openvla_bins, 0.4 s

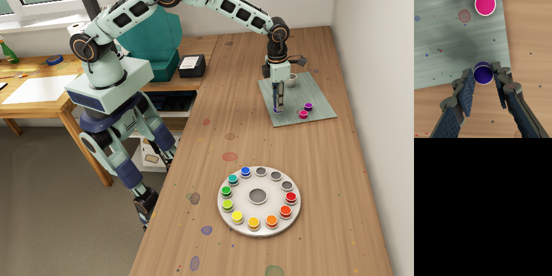R 268 -132 1070, 18 72 67, 12 66 -75, 28. Base. Camera 745, -17 -72 -67

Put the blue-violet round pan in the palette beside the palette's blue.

103 167 78 127 127 129 35 128 128 128
